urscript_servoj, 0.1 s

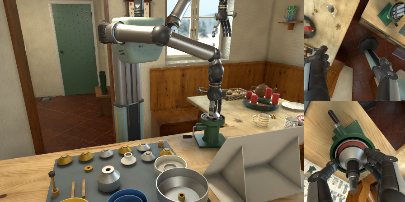R joints 91 -14 -121 50 -64 21 44, 590 84 169, -1 3 -100, -41 91 3, 69, tips 0 -47 145, 23 32 147, 0 40 147, -23 32 146. L joints 9 141 6 115 -78 52 -150, 364 430 566, 0 0 -100, 0 -100 0, 126, tips 0 76 145, 23 -74 147, 0 -74 147, -23 -74 147. Torso joints 923. Base. Camera 1231 -857 607, -74 60 -31, 63 77 -2
servoj([1.5858, -0.2400, -2.1197, 0.8723, -1.1097, 0.3707, 0.7718]) # right
rq_move(116) # right
set_thumb([0.000, -0.047, 0.145]) # right
set_index([0.023, 0.032, 0.147]) # right
set_middle([0.000, 0.040, 0.147]) # right
set_ring([-0.023, 0.032, 0.146]) # right
servoj([0.1559, 2.4547, 0.1053, 2.0106, -1.3647, 0.9020, -2.6260]) # left
rq_move(0) # left
set_thumb([0.000, 0.076, 0.145]) # left
set_index([0.023, -0.074, 0.147]) # left
set_middle([0.000, -0.074, 0.147]) # left
set_ring([-0.023, -0.074, 0.147]) # left
set_torso([0.923])
set_base([0.000, 0.000, 0.0000])

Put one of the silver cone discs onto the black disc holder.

servoj([1.5828, -0.2391, -2.1202, 0.8724, -1.1073, 0.3673, 0.7723]) # right
rq_move(145) # right
set_thumb([0.000, -0.042, 0.145]) # right
set_index([0.023, 0.029, 0.146]) # right
set_middle([0.000, 0.039, 0.147]) # right
set_ring([-0.023, 0.030, 0.146]) # right
set_base([0.000, 0.000, 0.0002])
